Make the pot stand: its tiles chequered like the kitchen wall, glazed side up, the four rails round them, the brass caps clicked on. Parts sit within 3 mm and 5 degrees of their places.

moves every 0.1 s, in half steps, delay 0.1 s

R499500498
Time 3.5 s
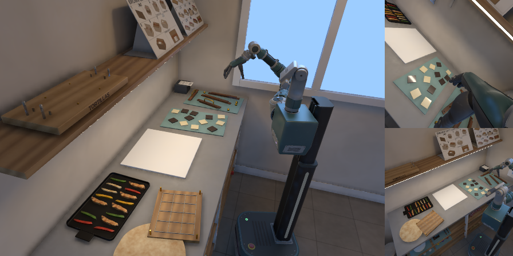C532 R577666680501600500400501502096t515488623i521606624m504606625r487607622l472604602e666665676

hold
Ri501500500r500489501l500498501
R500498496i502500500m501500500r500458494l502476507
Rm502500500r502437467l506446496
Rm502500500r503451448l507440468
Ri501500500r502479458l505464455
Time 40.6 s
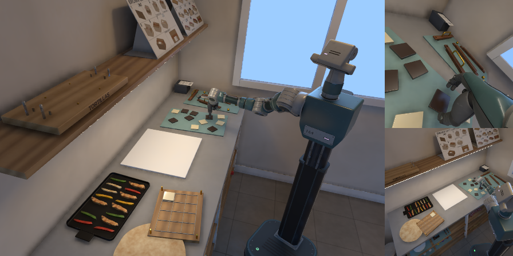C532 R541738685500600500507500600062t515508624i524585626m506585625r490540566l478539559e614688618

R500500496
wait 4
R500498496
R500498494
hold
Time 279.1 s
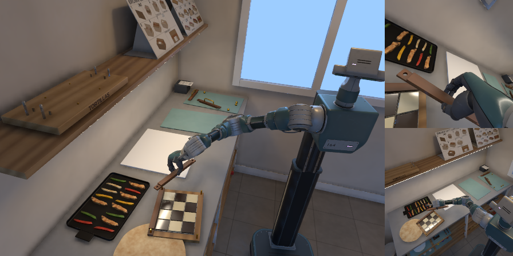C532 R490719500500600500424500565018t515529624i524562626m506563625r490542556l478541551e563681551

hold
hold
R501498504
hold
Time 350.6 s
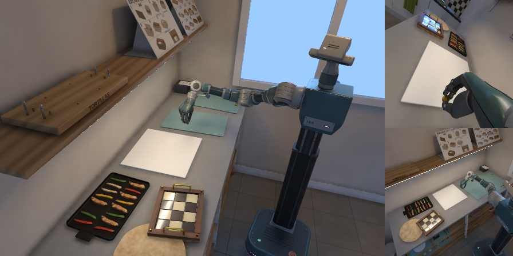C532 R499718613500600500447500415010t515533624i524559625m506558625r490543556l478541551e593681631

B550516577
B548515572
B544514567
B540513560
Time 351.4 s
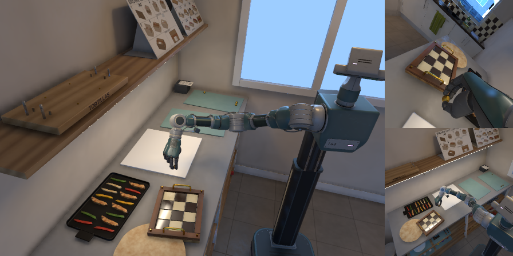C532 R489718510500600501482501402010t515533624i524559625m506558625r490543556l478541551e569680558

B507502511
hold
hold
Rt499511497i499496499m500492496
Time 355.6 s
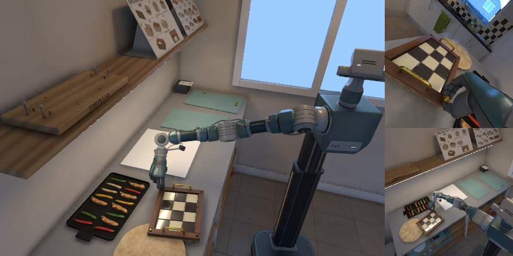C532 R473734495501600501490501400010t515532625i524558625m506558625r490543556l478541551e553675527

hold
hold
Rt501512497
hold
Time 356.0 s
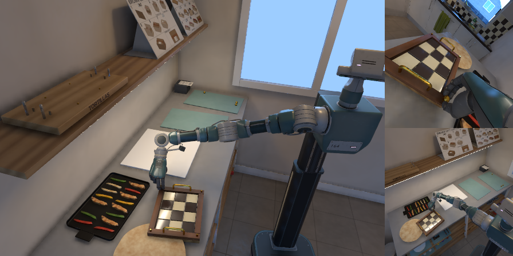C532 R473735495501600501490501400010t515532625i524558625m506558625r490543556l478541551e553675527

hold
hold
hold
hold
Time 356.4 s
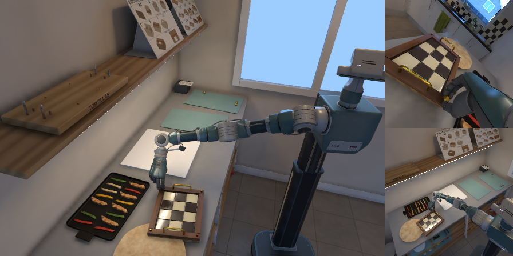C532 R473735495500600501490501400010t515532625i524558625m506557625r490543556l478541551e553675527

R506496500t500506498i499498499m500496498
Rt499500500i500499500m500499500
R506496500t500499500i500501500m500501500
R506496498t500499500i500502500m500502500
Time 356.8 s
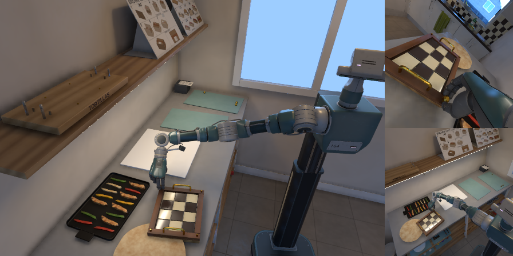C532 R473734495500600501490501400012t515531625i524559625m506558625r490543556l478541551e553675527

Rt500498500i500503500m500503500
Rt500498500i500503500m500503500
Rt500493499i500508500m500509500r500498504l500499503
Ri500508500m500509500
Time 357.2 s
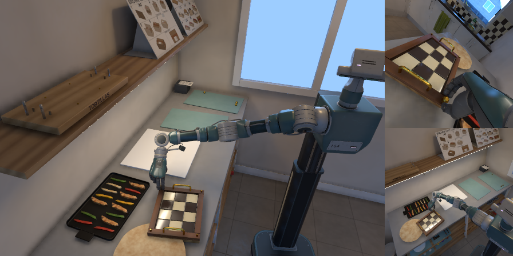C532 R473734495501600501490501400018t515529625i524562625m506562625r490543556l478541551e553675527

Rr500498507l501498506
R506496500t501500500i500501500m500501500r500500504
R506488500t500499500i500501500m500501500r500500503l500500503
R506478500i500501500r500500502l500500502
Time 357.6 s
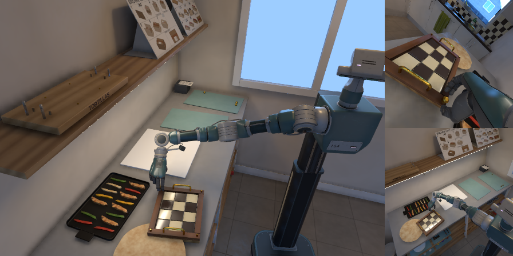C532 R473734495501600501490501400030t515524624i524569625m506569625r490541563l479539557e553675527

R507462497t500499500r500500502
R511448496r500500502
R521450492500510500500l501500501
R533462486500524500500r500499501
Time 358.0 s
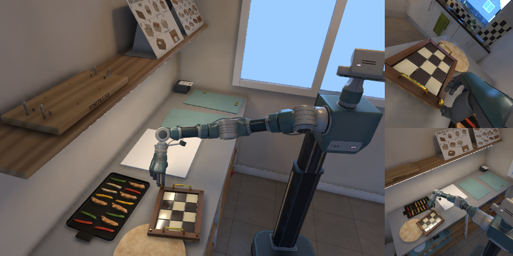C532 R474725495500600501490501401032t515523624i524570625m506570625r490541565l478539559e554674531

R541476483500532500500
R542486480500534500500e540524545
R539492479500534500500
R539494479500534500500
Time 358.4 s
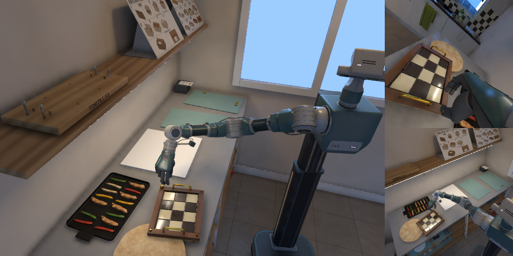C532 R482721491500600501467501406032t515523624i524570625m506570625r490540566l479539559e563680542

R540494481497534499500
R540494481497532499500
R541494478500532500500
R541492478500530500500
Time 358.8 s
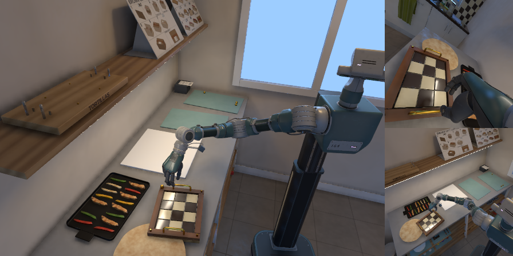C532 R490720487500600500445500416032t515523624i524570625m506570625r490540566l479539559e571685549

R541492478500522500500
R541494478
R534496483
R524498489500500500500
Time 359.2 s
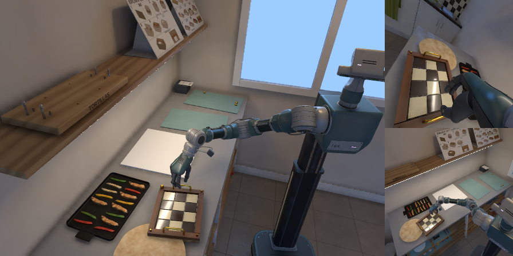C532 R498719483500600500435500424032t515523624i524570625m506570625r490540566l479539559e576687552

R514498493
hold
hold
hold
hold
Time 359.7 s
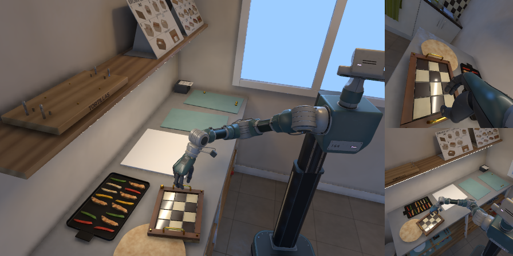C532 R501718482500600500435500424032t515523624i524570625m506570625r490540566l479539559e577688553

hold
R499500498
hold
hold
hold
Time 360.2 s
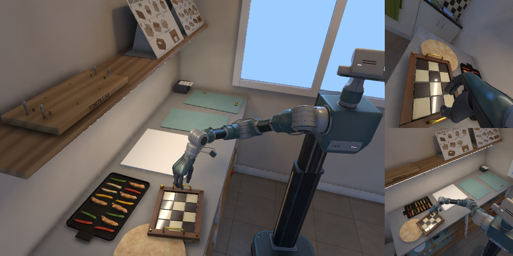C532 R500719482500600500435500424032t515523624i524570625m506570625r490540566l479539559e577688553

B499500498
B495499493
B489498485
B482497475
B475496465
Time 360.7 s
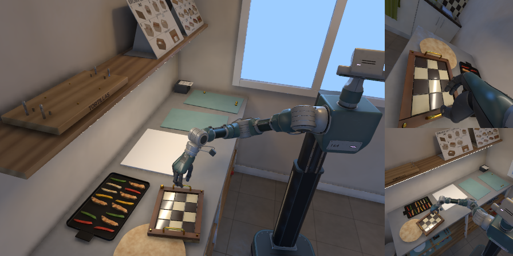C532 R499719487500600501433500426032t515523624i524570625m506570625r490540566l479539559e577688556

R502498506 B468496457
B462495449
B458495442
B454494435
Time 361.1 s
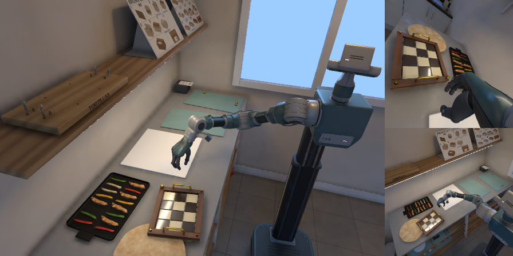C532 R496719515500600500426500433032t515523624i524570625m506570625r490540566l479539559e582688580

B449494429
B446494425
B443494422
B442494419
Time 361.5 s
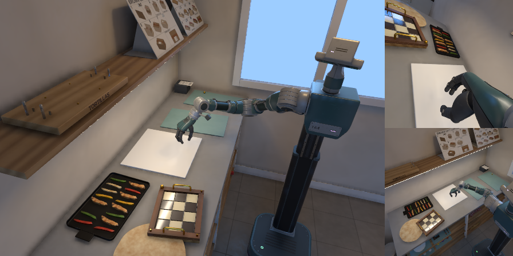C532 R500719578500600500413500451032t515523624i524570625m506570625r490540566l479539559e597688618

B441494418
B441495418
B441495419
B443494420
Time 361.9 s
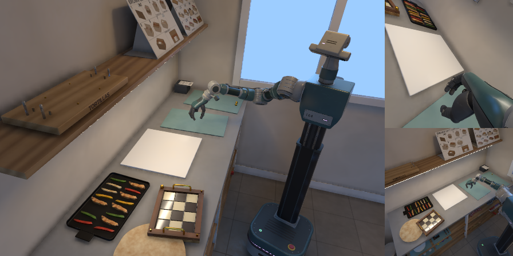C532 R521719642500600500404500474032t515523624i524570625m506570625r490540566l479539559e624688657

B445494424
B449494429
B453495434
B458495440
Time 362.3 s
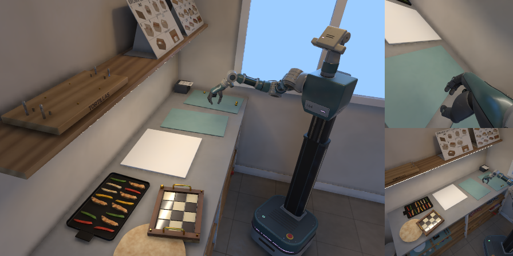C532 R554719696500600500400500496032t515523624i524570625m506570625r490540566l479539559e658688688

B462495448
B468495456
B474496464
B481497473
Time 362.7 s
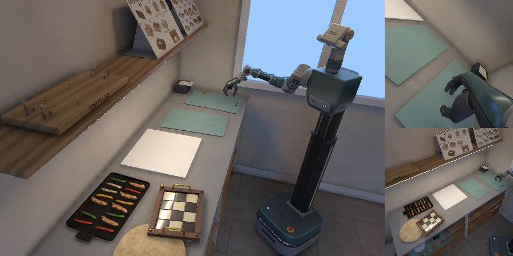C532 R583718729500600500401500513032t515523624i524570625m506570625r490540566l479539559e684688704

B488498483
B495499492
hold
hold
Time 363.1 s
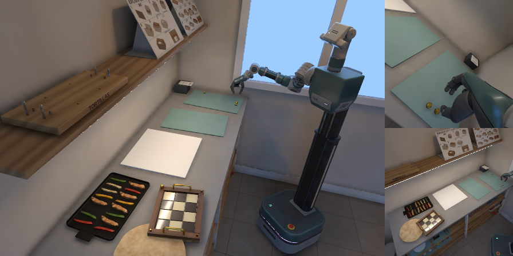C532 R595718739500600500402500518032t515523624i524570625m506570625r490540566l479539559e695688708

hold
hold
R503508497
R502520495
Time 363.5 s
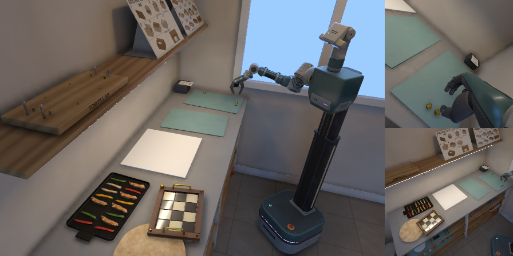C532 R595719739500600500402500518032t515523624i524570625m506570625r490540566l479539559e695688708

R504534492
R504544492
R504548492
R505544492500502500500
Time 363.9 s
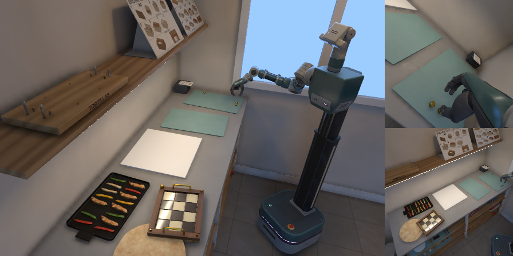C532 R596725738500600500402500518032t515523624i524570625m506570625r490540566l479539559e696690706

R505538492
R504528494
R502520495
R500514496
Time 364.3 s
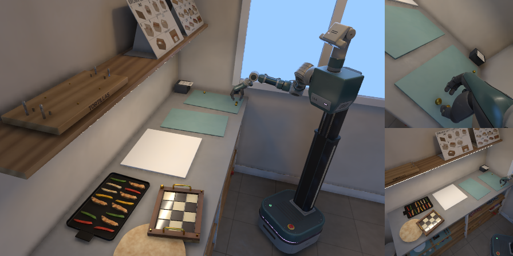C532 R597734737500600500402500519032t515523624i524570625m506570625r490540566l479539559e697693703

R501510497
R501506497
hold
hold
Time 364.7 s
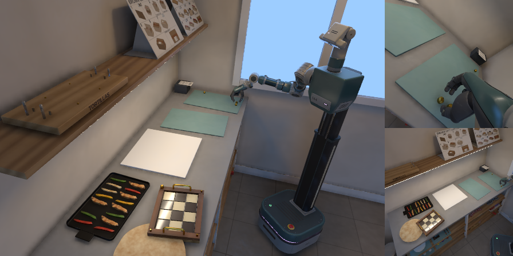C532 R597736737500600500402500519032t515523624i524570625m506570625r490540566l479539559e697694703

R501500497
hold
hold
R499500496
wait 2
R499498498
hold
R499498496
R496498495
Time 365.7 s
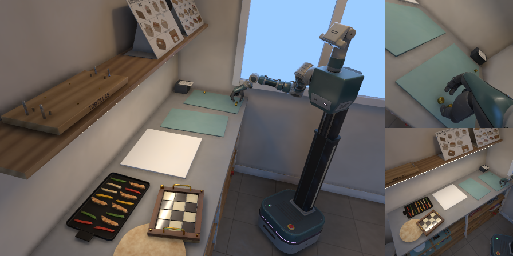C532 R597736737500600500402500519032t515523624i524570625m506570625r490540566l479539559e697694703

hold
hold
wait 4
R499506498
R499512498
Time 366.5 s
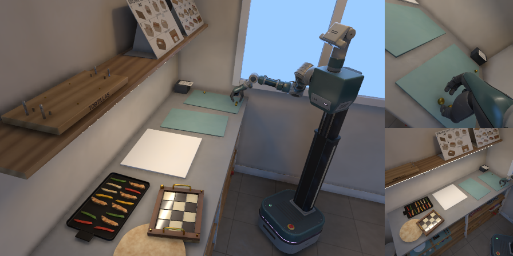C532 R596736737500600500402500519032t515523624i524570625m506570625r490540566l479539559e697694703

R499520498
R499524498
R499524498
R499520498
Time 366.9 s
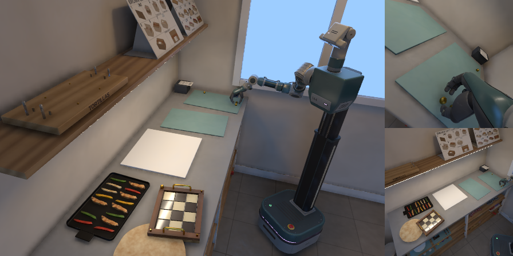C532 R596740737500600500402500519032t515523624i524570625m506570625r490540566l479539559e696696702

R499512498
R501506497
R501502497
hold
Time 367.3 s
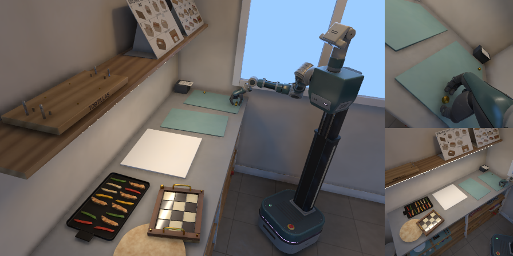C532 R596743737500600500402500519032t515523624i524570625m506570625r490540566l479539559e696697701

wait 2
Rt500501500
R501502497
hold
Rt500500501
Rt500500501
hold
Rt500503500i500497500m500498500
R501502497t500506500i500495500m500496501
R499500498t500507499i500495500
